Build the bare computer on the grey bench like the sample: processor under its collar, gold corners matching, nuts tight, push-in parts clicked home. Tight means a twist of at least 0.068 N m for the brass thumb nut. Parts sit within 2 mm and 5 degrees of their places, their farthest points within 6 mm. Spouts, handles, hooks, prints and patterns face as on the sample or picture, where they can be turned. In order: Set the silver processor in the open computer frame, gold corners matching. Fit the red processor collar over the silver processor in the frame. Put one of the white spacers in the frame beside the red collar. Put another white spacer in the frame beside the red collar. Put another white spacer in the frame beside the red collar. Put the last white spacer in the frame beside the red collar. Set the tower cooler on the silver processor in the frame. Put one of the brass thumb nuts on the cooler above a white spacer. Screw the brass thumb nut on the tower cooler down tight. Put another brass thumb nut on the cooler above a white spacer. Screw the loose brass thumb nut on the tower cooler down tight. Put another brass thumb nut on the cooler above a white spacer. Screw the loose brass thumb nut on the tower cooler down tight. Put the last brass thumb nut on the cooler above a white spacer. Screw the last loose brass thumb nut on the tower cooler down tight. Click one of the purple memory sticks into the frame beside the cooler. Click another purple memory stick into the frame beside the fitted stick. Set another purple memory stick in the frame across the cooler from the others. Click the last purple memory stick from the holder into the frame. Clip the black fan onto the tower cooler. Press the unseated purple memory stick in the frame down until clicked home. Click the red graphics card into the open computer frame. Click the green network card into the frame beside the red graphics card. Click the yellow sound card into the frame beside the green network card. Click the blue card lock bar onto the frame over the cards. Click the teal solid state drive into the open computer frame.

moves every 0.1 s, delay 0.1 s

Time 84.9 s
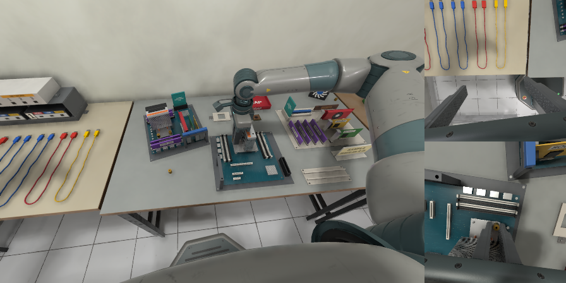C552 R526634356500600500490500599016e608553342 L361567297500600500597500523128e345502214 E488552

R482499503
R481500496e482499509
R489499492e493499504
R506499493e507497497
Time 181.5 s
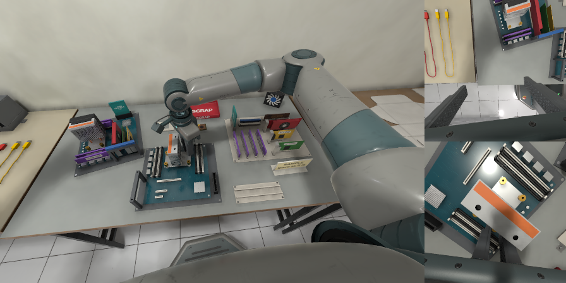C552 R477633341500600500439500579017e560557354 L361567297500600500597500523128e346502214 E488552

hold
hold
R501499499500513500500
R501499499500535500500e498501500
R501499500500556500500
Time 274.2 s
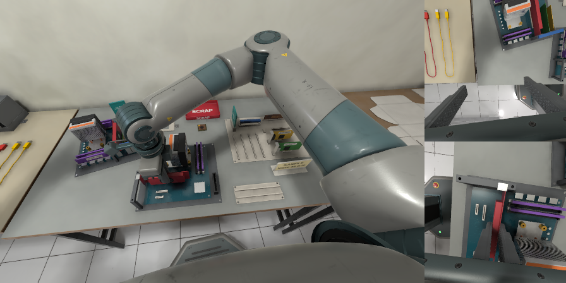C552 R461628310500600500490500599024e533546351 L361567297500600500597500523128e346502214 E488552

hold
R501498500
R501485500
R502469500
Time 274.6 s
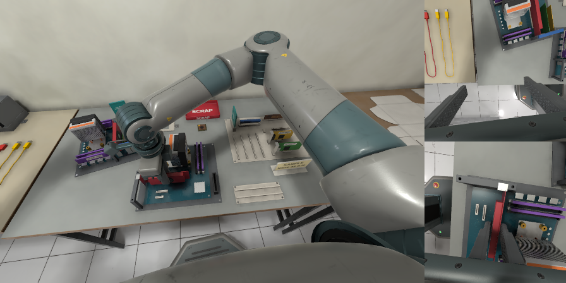C552 R461627310501600500490500599022e533545351 L361568297500600500597500523128e346502214 E488552

R504452500
R509443501
R524447506
R541458512e545471503
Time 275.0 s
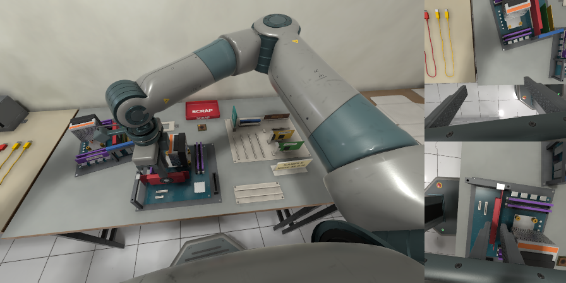C552 R463611311500600501490499600022e538535351 L361568297500600500597500523128e346502214 E488552

R556473517500500500500
R565485519
R568493520
R569498520
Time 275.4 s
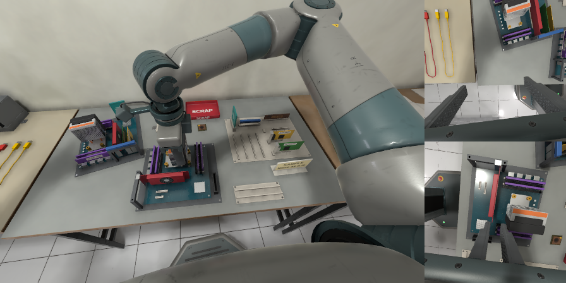C552 R482605317500600501490499600022e559531353 L361567297500600500597500523128e346502214 E488552

R569499519
R569500519e579506489
R569499520e578504483
R569499520e579505478
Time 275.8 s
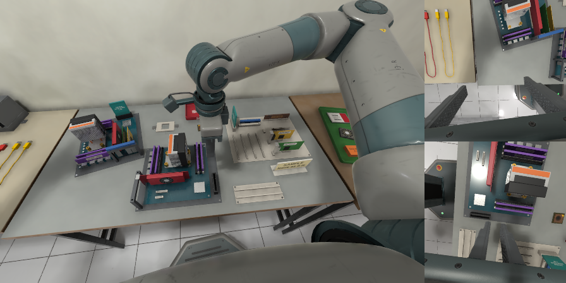C552 R504605324500600500490500599022e584533350 L361568297500600500597500523128e346502214 E488552

R569499520e579508473
R569500520e578509468
R569500520
R569500520
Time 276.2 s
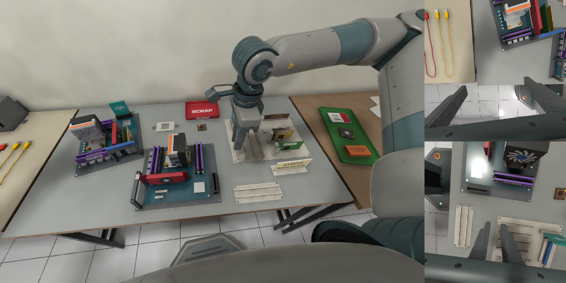C552 R525604331500600500490500599022e610535340 L361567297500600500597500523128e345502214 E488552

R569499520
R569499520
R569499520e559511450
R569500520e553509449
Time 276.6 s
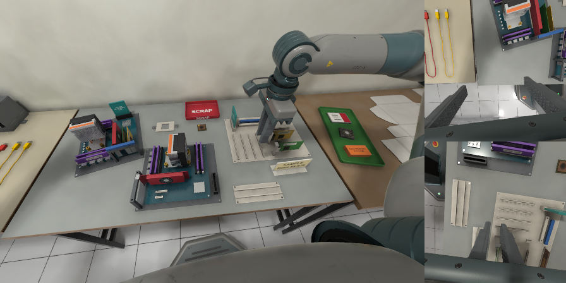C552 R547604338500600500490500599022e631539325 L361567297500600500597500523128e345502214 E488552

R569503520
R567509519
R562520518
R554532515
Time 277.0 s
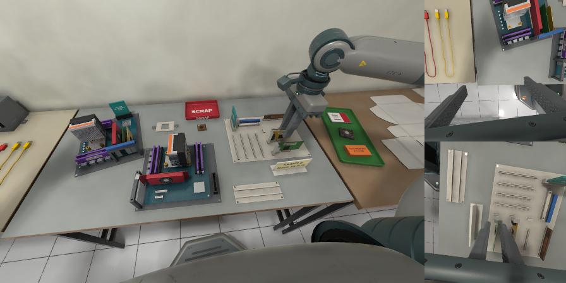C552 R568607344499600500490500599022e646544309 L361567298500600500597500523128e345502214 E488552

R538539511
R523539506
R510528502
hold
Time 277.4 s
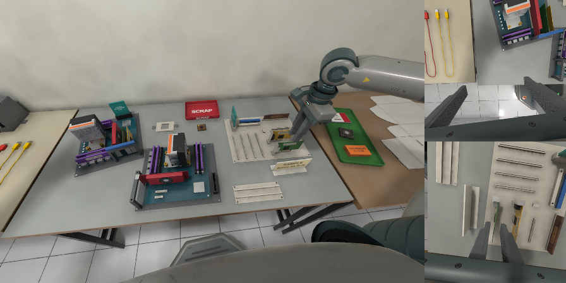C552 R578619347500600500490500599022e650549302 L361567298500600500597500523128e345502214 E488552

hold
hold
hold
R501509499
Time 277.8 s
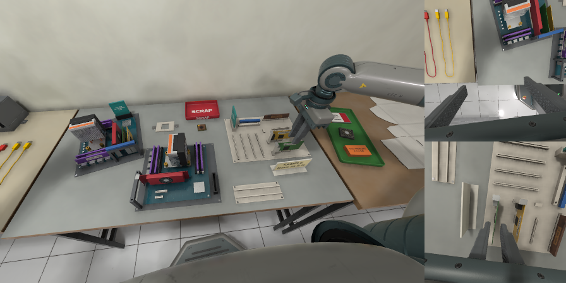C552 R578620347500600500490500600022e650549302 L361567298500600500597500523128e345502214 E488552

R501518498
R501523498
R500521499
R500514499
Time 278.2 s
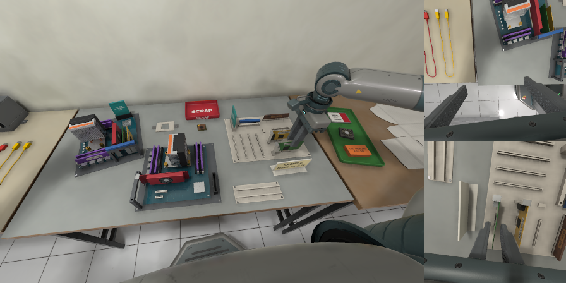C552 R579627347500600500490500600022e650551302 L361567298500600500597500523128e345502214 E488552

R500508499
hold
hold
hold
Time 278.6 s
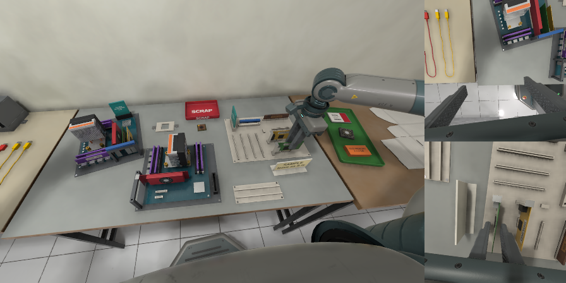C552 R579629347500600500490500600022e650552302 L361567298500600500597500523128e345502214 E488552

R500500500500500500478
hold
hold
R500499499
R501497499
